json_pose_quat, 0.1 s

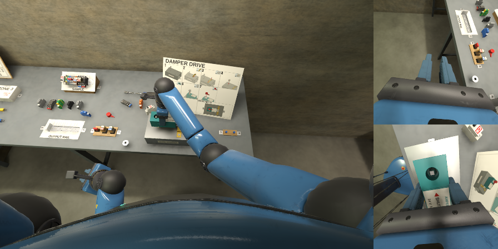R 537 93 162, 1 14 -99, 99 -11 -1, 56. L 260 377 204, 26 72 -64, 94 -34 0, 22. Base. Camera 96 -2 881, 49 -2 -87, -4 -100 0
{"right": {"position": [0.537, 0.093, 0.162], "rotation": [0.049, -0.742, -0.667, -0.048], "gripper": 0.056}, "left": {"position": [0.260, 0.377, 0.204], "rotation": [0.243, -0.742, -0.521, -0.345], "gripper": 0.022}, "base": [0.000, 0.000, 0.000]}

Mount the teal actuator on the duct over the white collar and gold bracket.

{"right": {"position": [0.537, 0.092, 0.156], "rotation": [0.048, -0.742, -0.667, -0.048], "gripper": 0.046}, "left": {"position": [0.260, 0.376, 0.204]}}
